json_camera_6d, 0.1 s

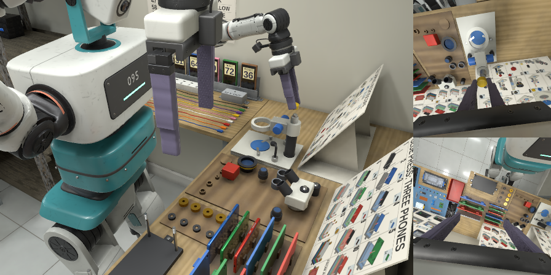R -24 -25 487, 2 83 55, 33 -53 78, 128. L 279 -110 1027, 30 88 37, 52 -47 71, 29. Base. Camera 1503, -2 -83 -55
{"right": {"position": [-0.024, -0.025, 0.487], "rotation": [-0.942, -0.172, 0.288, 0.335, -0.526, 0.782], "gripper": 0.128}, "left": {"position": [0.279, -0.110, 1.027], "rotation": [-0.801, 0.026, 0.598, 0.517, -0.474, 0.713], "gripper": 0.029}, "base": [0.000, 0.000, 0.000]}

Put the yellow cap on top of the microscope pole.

{"right": {"position": [-0.025, -0.026, 0.487], "rotation": [-0.942, -0.172, 0.287, 0.335, -0.526, 0.782], "gripper": 0.128}, "left": {"position": [0.287, -0.099, 1.036], "rotation": [-0.800, 0.030, 0.600, 0.515, -0.479, 0.711], "gripper": 0.016}, "base": [0.000, 0.000, 0.000]}
